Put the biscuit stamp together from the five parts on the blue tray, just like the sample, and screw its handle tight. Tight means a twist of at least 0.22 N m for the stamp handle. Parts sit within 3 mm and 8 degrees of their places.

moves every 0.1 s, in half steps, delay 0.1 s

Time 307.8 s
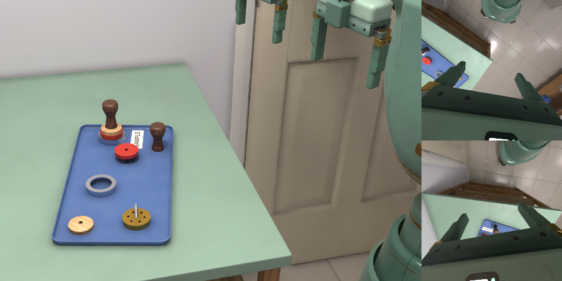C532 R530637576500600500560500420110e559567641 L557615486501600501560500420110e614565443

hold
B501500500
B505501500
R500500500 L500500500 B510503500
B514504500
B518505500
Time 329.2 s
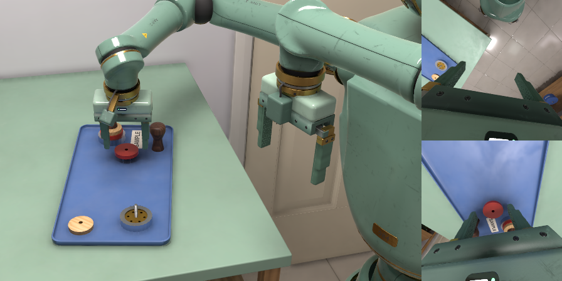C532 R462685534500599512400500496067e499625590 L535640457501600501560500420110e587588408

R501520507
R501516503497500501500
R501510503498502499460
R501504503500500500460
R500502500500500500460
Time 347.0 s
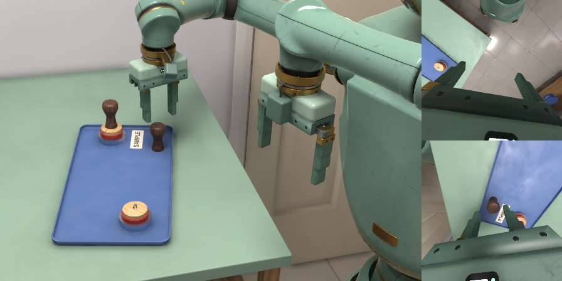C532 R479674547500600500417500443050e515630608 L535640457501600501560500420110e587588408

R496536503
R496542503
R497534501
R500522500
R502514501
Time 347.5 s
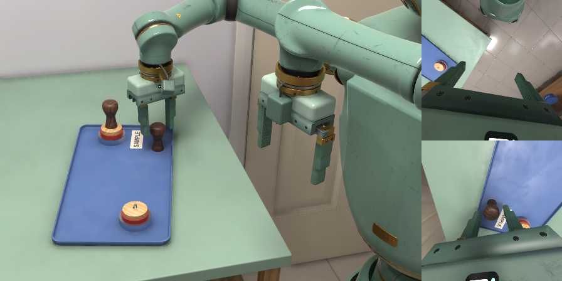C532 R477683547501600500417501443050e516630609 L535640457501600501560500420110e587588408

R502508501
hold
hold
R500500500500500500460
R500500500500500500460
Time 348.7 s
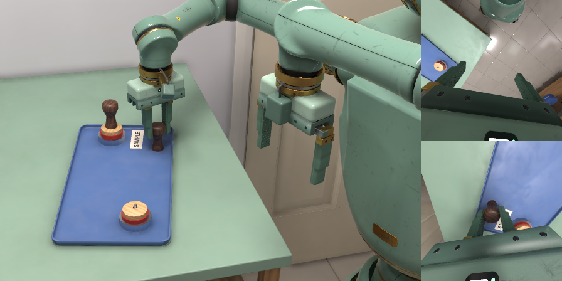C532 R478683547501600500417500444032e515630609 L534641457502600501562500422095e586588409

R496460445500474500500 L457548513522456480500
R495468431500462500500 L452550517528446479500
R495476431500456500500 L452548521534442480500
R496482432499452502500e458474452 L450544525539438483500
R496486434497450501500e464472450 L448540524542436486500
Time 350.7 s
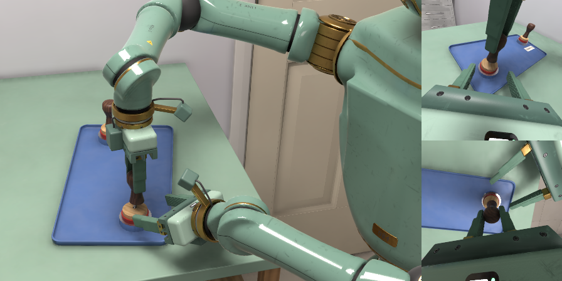C532 R474673484500600500539500408032e488616555 L480683479430538561565500576070e579660408

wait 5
L502498501
hold
L502498501
hold
hold
R500500500
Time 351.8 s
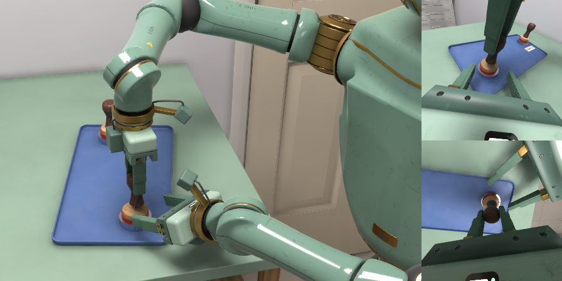C532 R474674484500600500539500408032e488616555 L479684479430537560565500576070e579660409

R497502501
R496504503
R495506504 L502498501
R498506504
R501504503
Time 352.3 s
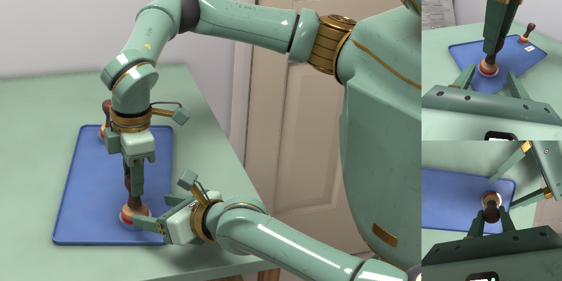C532 R472675484500600500539500408032e488617556 L479684479430537560565500576070e579660409

R502504501
R500504500
R500504500
R500502500
R500504500
R500500500
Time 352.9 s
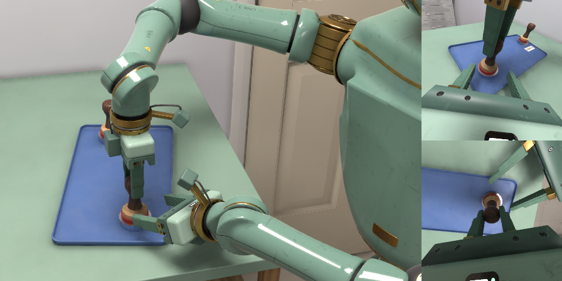C532 R472676484500600500539500408032e488617556 L479684479430537560565500576070e579660409

hold
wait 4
R500500500500504500500 L499500502
R500502500500524500500 L490504506
R502506501500550500500 L480510512
R502506501498582499500 L472514519
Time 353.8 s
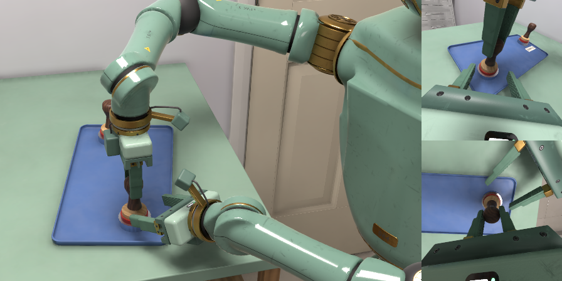C532 R472676484500600500527500404032e488617555 L478684480430537560565500576070e578660410

R502506501498606499500 L467518523
R502506501498616499500 L471514520
R502506501500620500500 L479510513
R502506501500620500500 L488506509
R500506500500618500500 L493502505500500500460
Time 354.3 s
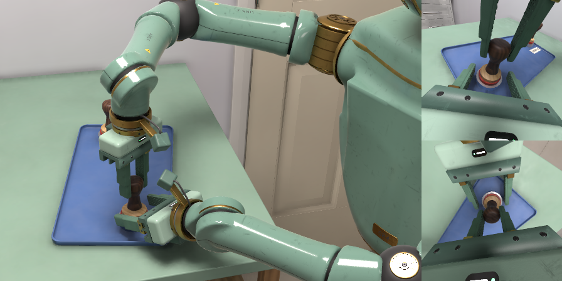C532 R472676484500600500433501426032e487621555 L471688485430537561565500576070e573661419

R500506500500618500500 L496500503500500500460
R500506500500618500500 L499500502500500500460
R500506500499620502500 L499500502500500500490
R500506500502620501500 L499500502500500500490
R500506500502618501500 L499500502500500500490
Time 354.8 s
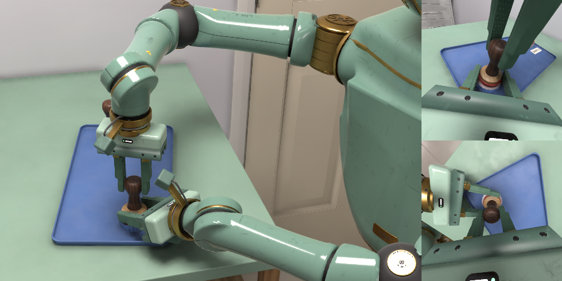C532 R472676484501600500404501528032e487625556 L470688485430537561565500576048e573661421

R499508502502618501500
R499508502500618500500
R499508502502618501500
R499508502503620499500e500530496
R499508502503618499500
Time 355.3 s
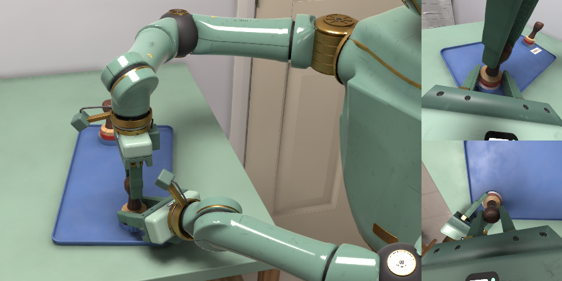C532 R472676484500600499481501598032e487630555 L470688485430537561565500576048e573661421

R501508503503620499500
R501508503503618499500
R501508503503618499500
R501508503503620499500
R501508503501620498500e501510498
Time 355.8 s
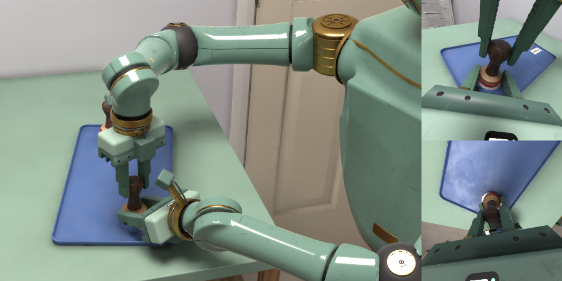C532 R472676484499600499580501560032e487636554 L470688485430537561565500576048e573661421

R503508504501614498500e500504500
R503508504501594498500e500502500
R503508504502568496512 L500500500
R503504504502538496500
R502498501500508500500
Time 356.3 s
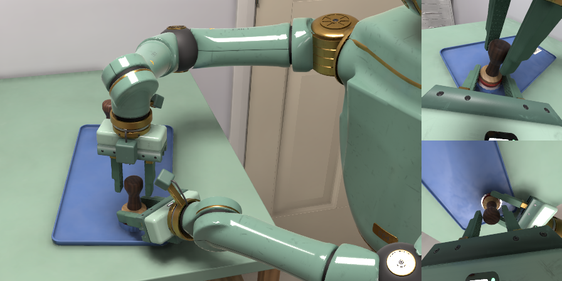C532 R472677485500600500598500480044e487637554 L470688485430537561565500576048e573661421

R503494499500478500500
R502496501500450500500
R500498500498418499500
R500500500498394499500
R500498500500384500500
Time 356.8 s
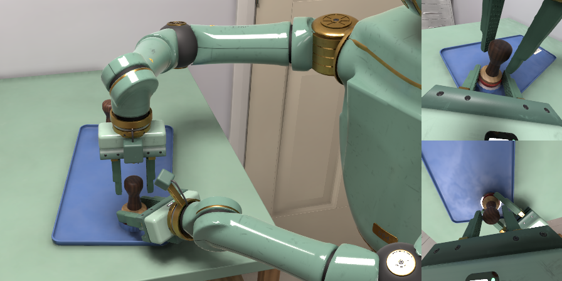C532 R472676485501600500597500525044e487635555 L470688485430537561565500576048e573661421

R500498500500382500500
R500498500500384500500
R500498500498384499500
R500498500498384499500
R500498500497382501500
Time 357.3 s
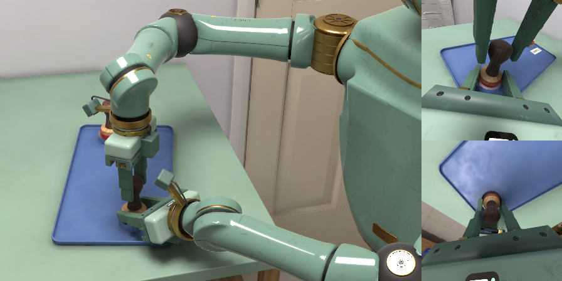C532 R472676484501600500520500598044e487629555 L470688485430537561565500576048e573661421

R500498500499384502500
R502498501500382500500
R502500501498382499500
R500500500498384499500
R500498500500384500500
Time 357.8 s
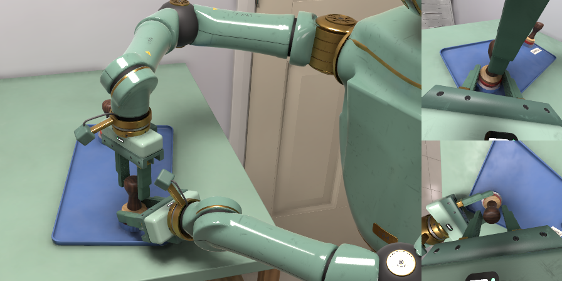C532 R472676485501600500421501562044e487624556 L470688485430537561565500576048e573661421

R500498500499382502500
R502498501498384499500
R502498501500384500500
R500498500500382500500
R500498500500382500500
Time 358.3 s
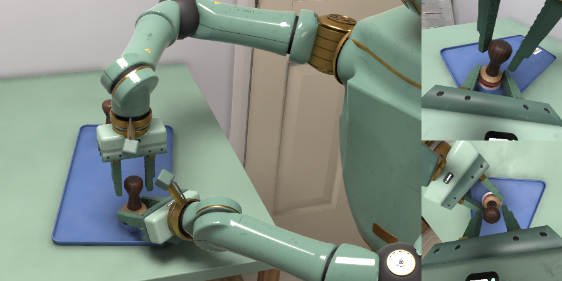C532 R472676484500600500410500457044e488620556 L470688485430537561565500576048e573661421

R500500500498382499500
R502500501498384499500
R500498500500382500500
R500498500500386500500
R500498500500408500500
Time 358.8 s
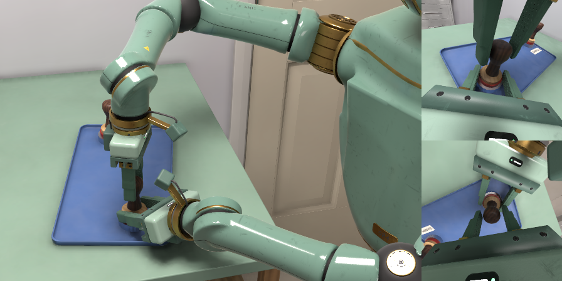C532 R472676485501600500499500400044e488616556 L470688485430537561565500576048e573661421

R502498501500434500500
R502500501500464500500
hold
hold
hold
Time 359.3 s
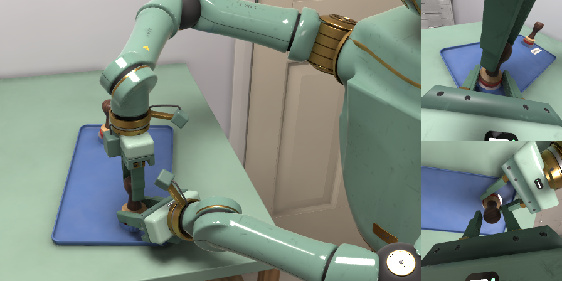C532 R472676485501600500540500408044e488615555 L470688485430537561565500576048e573661421

R500498500500500500460
R500498500500500500460
R502500501500500500467
hold
R502500501500514500500
R502500501500538500500
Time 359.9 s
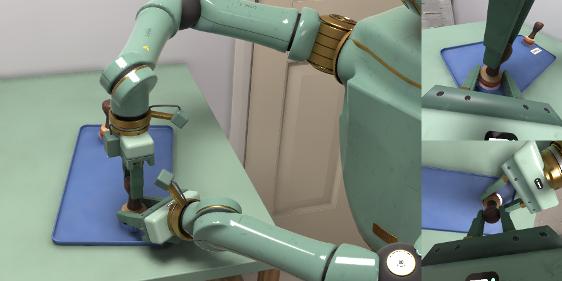C532 R472676485501600500540500408032e488615555 L470688485430537561565500576048e573661421

R502500501500566500500
R502500501500594500500
R502502501500612500500
R502502501500618500500
R502502501500618500500
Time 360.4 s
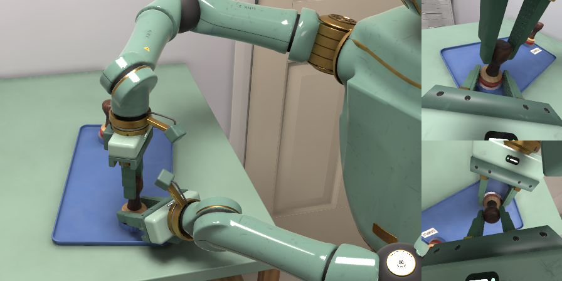C532 R472676485501600500472500404032e488617556 L470688485430537561565500576048e573661421

R503502499500616500500
R501502498500616500500
R501502498500618500500
R500502500500618500500
R500502500500618500500
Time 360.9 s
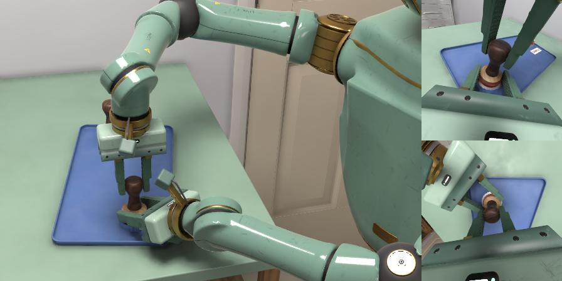C532 R472676485501600500402500483032e488621556 L470688485430537561565500576048e573661421

R500502500500618500500
R500502500502618501500
R500502500502620501500
R500502500500618500500
R500502500500616500500
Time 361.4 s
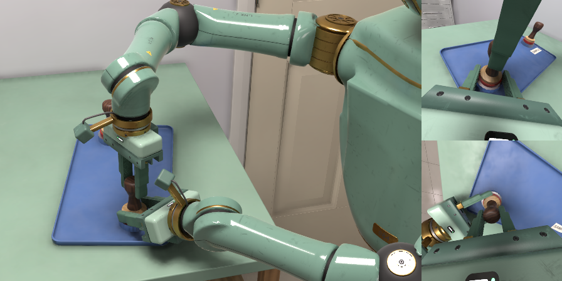C532 R472676484500600500442500581032e487625556 L470688485430537561565500576048e573661421

R500504500501618498500
R500504500501618498500
R502504501501618498500
R500504500502618501500
R502504501503616499500
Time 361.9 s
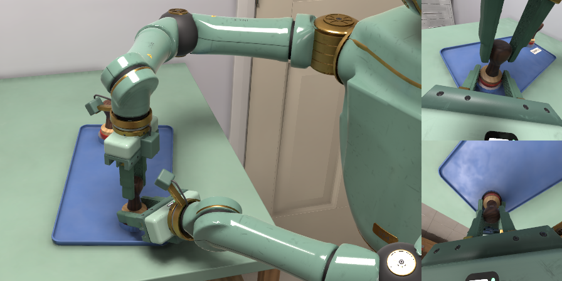C532 R472676484500600499547501588032e487630556 L470688485430537561565500576048e573661421

R502504501501618498500
R502504501501618498500
R502504501501604498500
R502504501501580498500
R504504502501552498512
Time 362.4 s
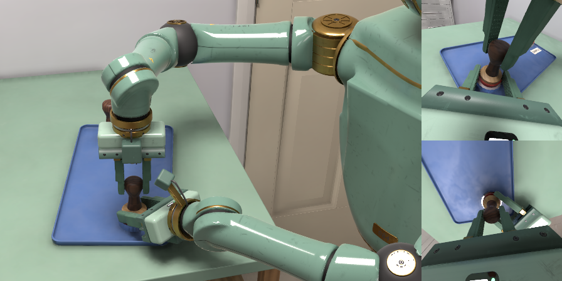C532 R472676484500600499600500501032e487635554 L470688485430537561565500576048e573661421

R504502502501522498500
R502500501501492498500
R500498500500462500500
R500498500498432499500
R500498500498406499500
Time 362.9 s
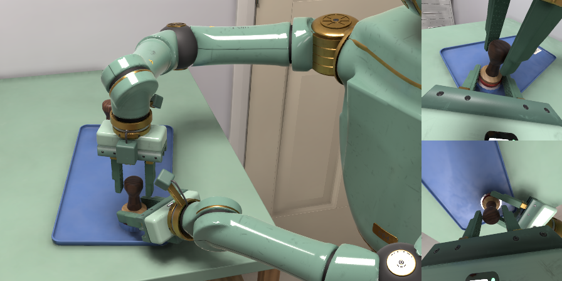C532 R472677484500600500600500491044e487636554 L470688485430537561565500576048e573661421

R500498500500390500500
R502498501500382500500
R502498501498382499500
R499498502498384499500
R499498502499382502500
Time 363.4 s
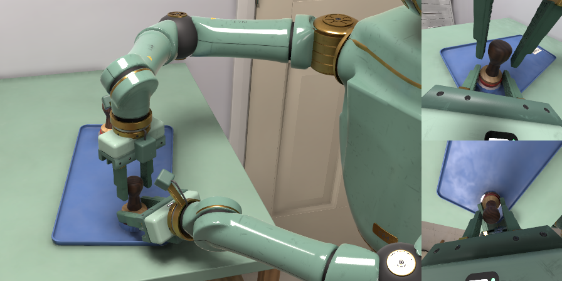C532 R473677484501600500560500580044e487630555 L470688485430537561565500576048e573661421

R500498500499384502500
R500498500500382500500
R500500500498382499500
R502500501498384499500
R502498501500384500500
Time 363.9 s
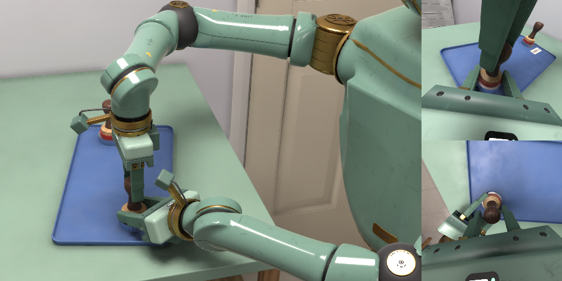C532 R472677484500600500455500589044e487625556 L470688485430537561565500576048e573661421

R500498500500382500500
R500498500498382499500
R500498500498384499500
R500498500499384502500
R500498500499382502500
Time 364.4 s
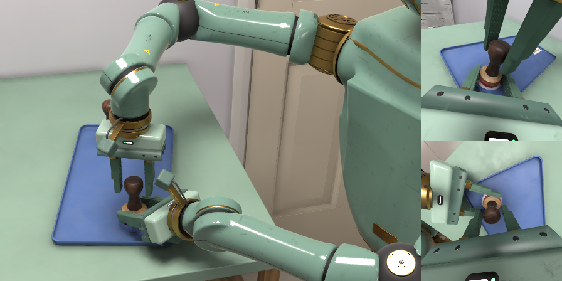C532 R472677484501600500400501500044e488621556 L470688485430537561565500576048e573661421

R502498501500382500500
R502498501500384500500
R502500501500382500500
R500500500500382500500
R500498500500384500500
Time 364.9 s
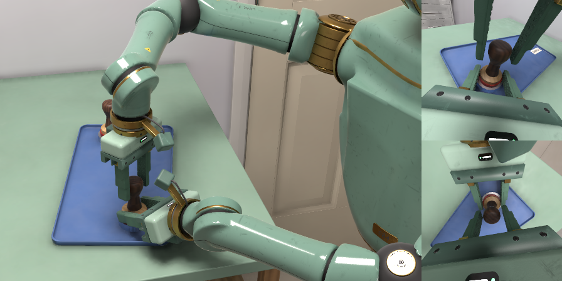C532 R472677485500600500457500410044e488617556 L470688485430537561565500576048e573661421

R500498500500396500500
R502498501500418500500
R500500500500448500500
hold
R502498501500496500500
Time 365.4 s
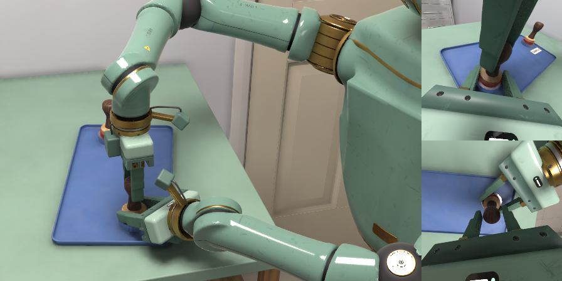C532 R472677484500600500538500408044e488615556 L470688485430537561565500576048e573661421

hold
hold
R500500500500500500460
R500500500500500500460
R500500500500500500460
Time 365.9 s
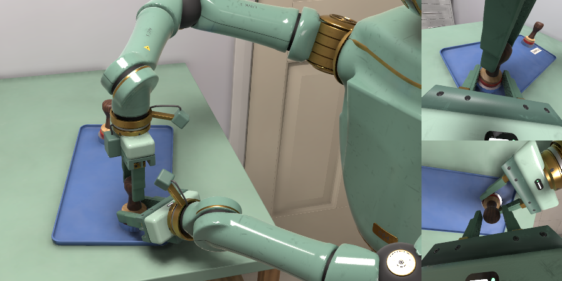C532 R472677484500600500540500408042e488614556 L470688485430537561565500576048e573661421

R502498501500500500490
R502500501500514500490
R502500501500538500490
R502500501501568498500
R502500501501594498500
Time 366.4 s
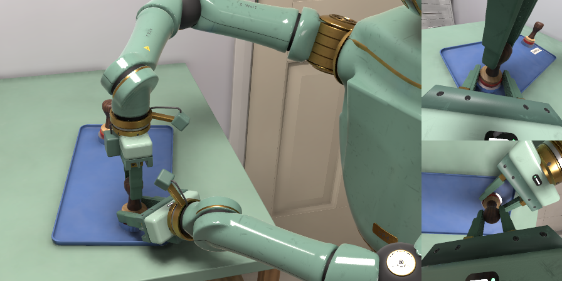C532 R472677485500600499527500404032e488615556 L470688485430537561565500576048e573661421

R502502501500612500500
R502502501500618500500
R500502500501618498500
R500502500501618498500
R502502501500616500500
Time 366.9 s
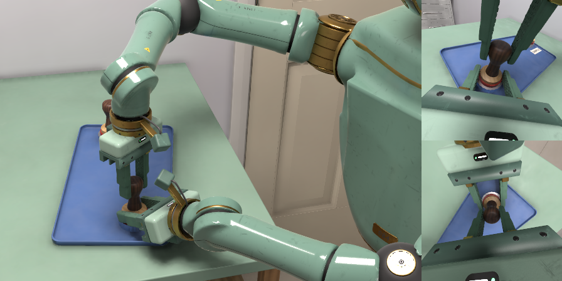C532 R472677485500600500433500426032e488618556 L470688485430537561565500576048e573661421

R502502501500616500500
R500502500501618498500
R501502498501618498500
R501502498500618500500
R502502501500618500500
